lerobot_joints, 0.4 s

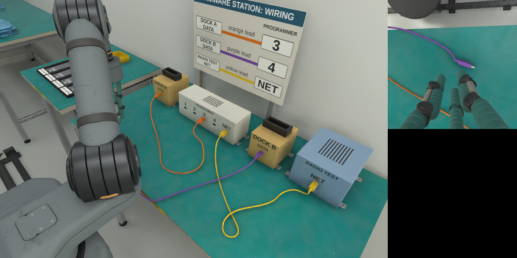R joints -1 -60 44 73 -26 84 -4, 421 355 92, -5 -13 -99, -66 75 -7, 23. Torso joints 700. Base. Camera 113 -318 611, 55 54 -64, 70 -71 0
{"j1.pos": -0.6, "j2.pos": -60.4, "j3.pos": 44.2, "j4.pos": 72.8, "j5.pos": -25.8, "j6.pos": 84.2, "j7.pos": -3.6, "grip.pos": 18, "t1.pos": 699.7, "forward.pos": 0.0, "left.pos": 0.0, "turn_left.pos": 0.0}

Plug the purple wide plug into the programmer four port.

{"j1.pos": 0.5, "j2.pos": -59.5, "j3.pos": 45.4, "j4.pos": 72.5, "j5.pos": -22.5, "j6.pos": 83.4, "j7.pos": -6.6, "grip.pos": 18, "t1.pos": 699.6, "forward.pos": 0.0, "left.pos": 0.0, "turn_left.pos": 0.0}
